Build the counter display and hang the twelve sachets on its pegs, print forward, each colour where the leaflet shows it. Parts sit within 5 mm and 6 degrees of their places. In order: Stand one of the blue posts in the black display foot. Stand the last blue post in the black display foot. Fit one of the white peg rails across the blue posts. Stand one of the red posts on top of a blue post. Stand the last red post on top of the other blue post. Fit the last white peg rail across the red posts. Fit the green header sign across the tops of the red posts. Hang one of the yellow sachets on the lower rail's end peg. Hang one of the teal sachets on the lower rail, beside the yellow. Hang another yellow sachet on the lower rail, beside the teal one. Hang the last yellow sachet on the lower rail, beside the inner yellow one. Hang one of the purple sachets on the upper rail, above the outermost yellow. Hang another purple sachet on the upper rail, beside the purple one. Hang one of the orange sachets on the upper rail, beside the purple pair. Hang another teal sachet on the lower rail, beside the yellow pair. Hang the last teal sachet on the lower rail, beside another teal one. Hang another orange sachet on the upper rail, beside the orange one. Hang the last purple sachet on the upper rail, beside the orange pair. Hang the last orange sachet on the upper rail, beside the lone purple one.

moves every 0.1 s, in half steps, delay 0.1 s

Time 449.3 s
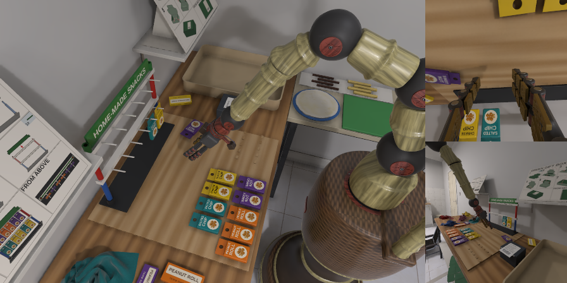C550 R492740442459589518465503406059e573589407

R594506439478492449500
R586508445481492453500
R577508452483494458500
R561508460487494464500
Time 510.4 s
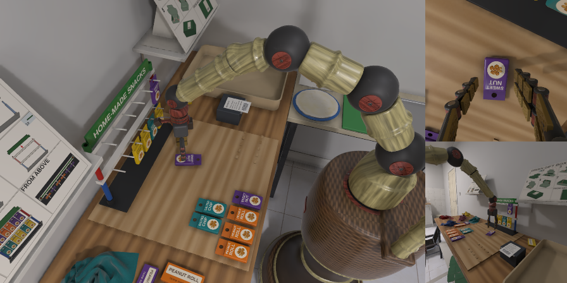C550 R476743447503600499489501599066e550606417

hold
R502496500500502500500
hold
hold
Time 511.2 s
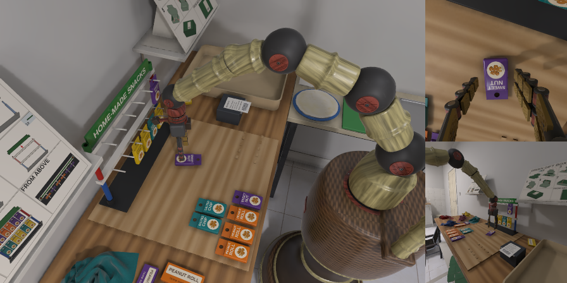C550 R475743447505600498497502600066e548608417

R506544500500502500500
R506546500
R504538500
R506526498
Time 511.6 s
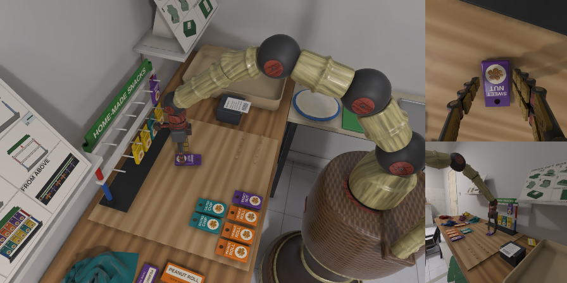C550 R476753447506600498498502600059e546614418

R504514500
R504504500
hold
hold
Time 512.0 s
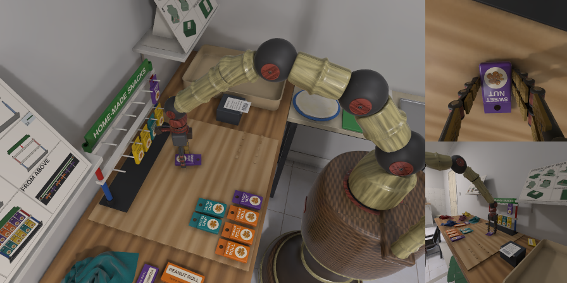C550 R476756447505600498498502600059e545615419

hold
R502496500500500500486
hold
hold
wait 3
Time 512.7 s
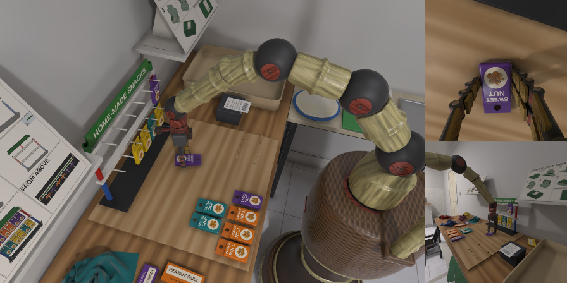C550 R476756447505600498498502600055e545615419

hold
hold
hold
R502498500500500500497
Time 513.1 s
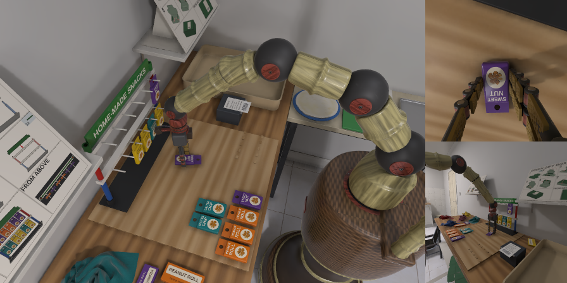C550 R476756447505600498498502600046e545615419

R502494500
R502484500
R502464500500496502500
R504440502500492506500
R506432504502484512500
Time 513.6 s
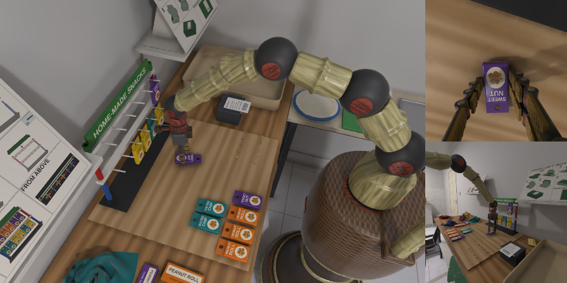C550 R476752447505600498496502600046e547611418

R508440508507472518500
R510452510513460522500
R508454514517450528500
R506454514523444529500
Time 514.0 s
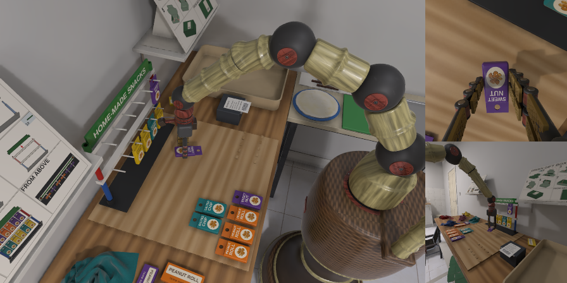C550 R478741449491600504475494597046e557598415

R504452516529440529500
R498452514533440527500
R492452514535440527500
R490456512535446523500
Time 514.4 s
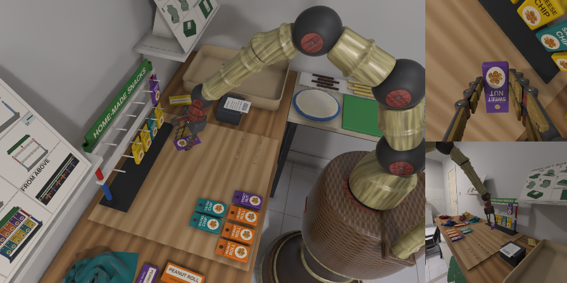C550 R478732451468594515442468575046e567589412

R492464510533458517500
R492470510530466513500
R492472508528468513500
R490468508530466513500e510498498
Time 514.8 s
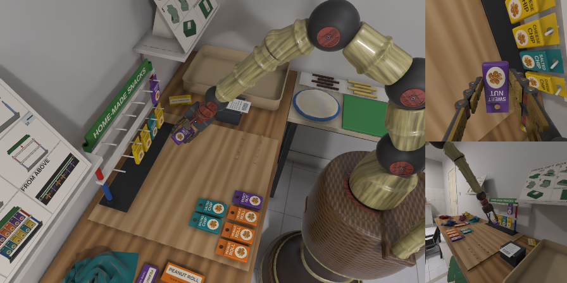C550 R475726453451584522429447546046e571586410

R490464508534466515500e508498498
R488462512542464515500e506500500
R484458514550460515500
R482456515556458514500
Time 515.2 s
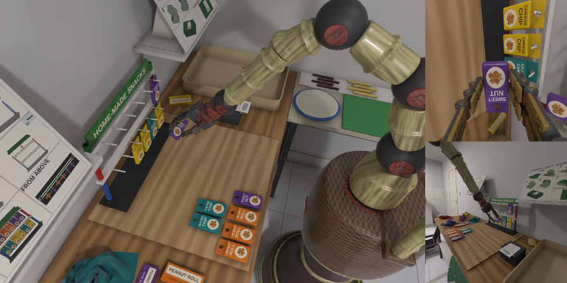C550 R472719455437572529428432512046e574585409

R482452513561460516500
R484452512563462516500
R484452512563462516500
R482452513564462516500
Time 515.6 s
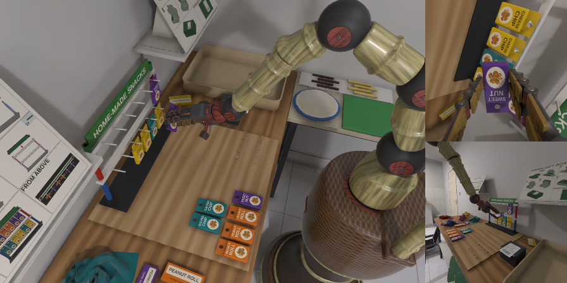C550 R469710458421551535438430463046e575587410

R482454513564464516500
R480456513566468516500
R478462513568476516500
R476472511566482516500
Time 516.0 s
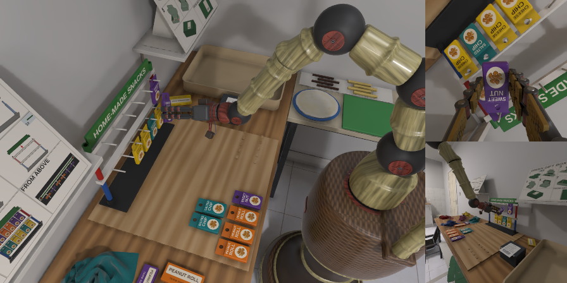C550 R464701460409527532459452423046e574593414

R474484509560488516500
R476490509552494514500
R480494507542496513500
R484496504532498511500
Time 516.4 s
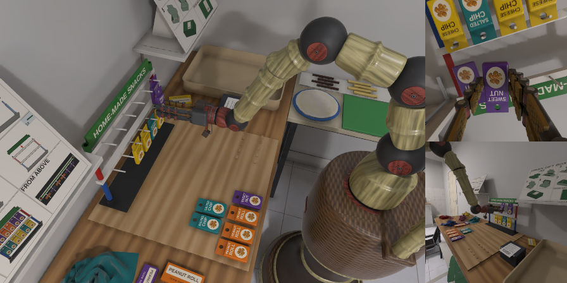C550 R459699462405505531468483407046e568604418

R490496504522500507500
R496498500512500504500
R500496500506500502500
hold
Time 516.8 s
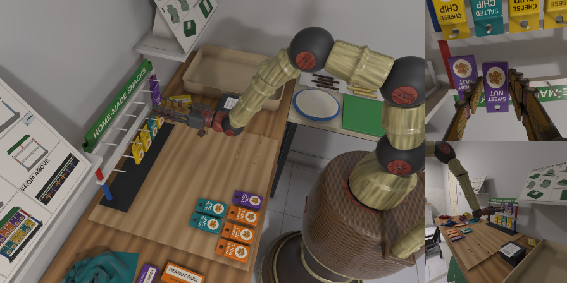C550 R457699463405496531470495405046e566608419

hold
R494498502498500502500
R484500504
R472502509
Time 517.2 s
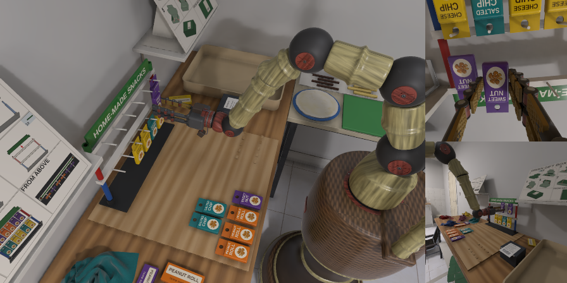C550 R456699463405495531470494405046e565609419

R466504511
R468504511
R474504509
R482502505
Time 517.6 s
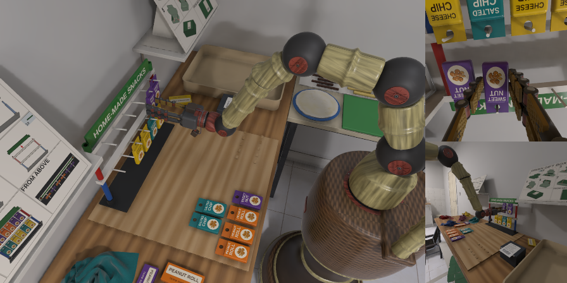C550 R449700465405495531470494405046e561612420

R490500502
R496498500
hold
hold
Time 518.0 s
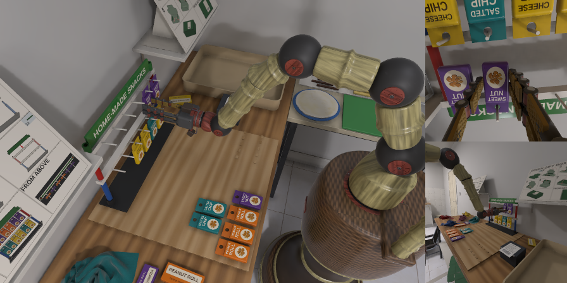C550 R447701466405495531470494405046e561613420

hold
R502498500500500500513
hold
R502496500
hold
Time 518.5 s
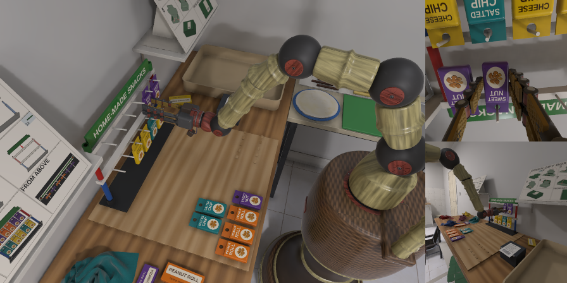C550 R447701466405495531470494405047e561614420

hold
hold
hold
hold
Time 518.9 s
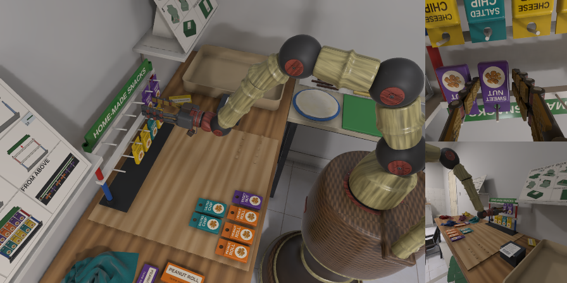C550 R447701466405495531470494405059e561613420

R504500500500500498500
R504506498498500494500
R508516498496500488500
R512526496493500480500
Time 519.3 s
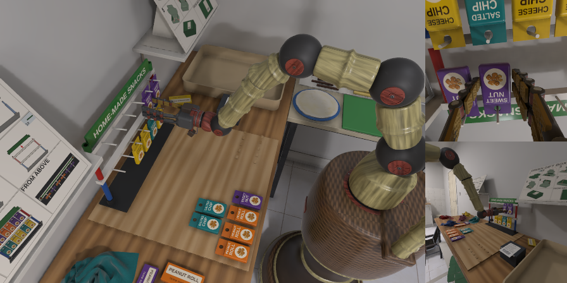C550 R447702466405498531469494405059e561613420

R522528493491500472500
R534518489491500470500
R548502483489500468500
R561488476487500466500
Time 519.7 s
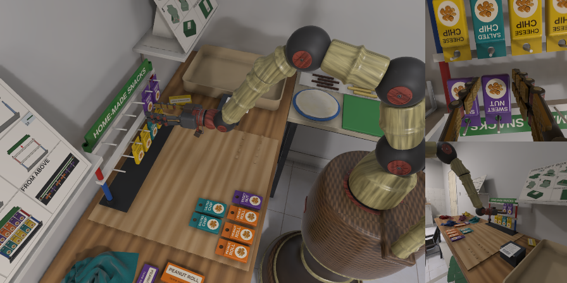C550 R453708464407520530468495405059e566603418

R569488466487504464500
R575510450487510462500
R576538430485512460500
R580556416481510459500
